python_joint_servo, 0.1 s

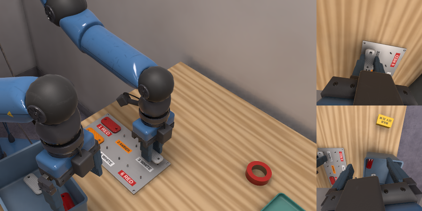R joints -9 33 81 0 -110 9, 624 -132 149, 7 1 -100, 0 -100 -1, 94. L joints -12 39 50 0 -90 1, 643 100 37, 0 0 -100, -18 -98 0, 27. Torso joints 694. Camera 945 -380 743, -38 62 -69, 83 56 5
right.servo_j([-0.153, 0.581, 1.412, -0.001, -1.922, 0.154])
right.gripper.move(0.094)
left.servo_j([-0.202, 0.685, 0.875, 0.001, -1.563, 0.020])
left.gripper.move(0.027)
torso.move(0.694)

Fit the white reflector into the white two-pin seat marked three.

right.servo_j([-0.153, 0.581, 1.411, -0.001, -1.922, 0.154])
left.servo_j([-0.201, 0.687, 0.865, 0.001, -1.553, 0.019])
left.gripper.move(0.017)
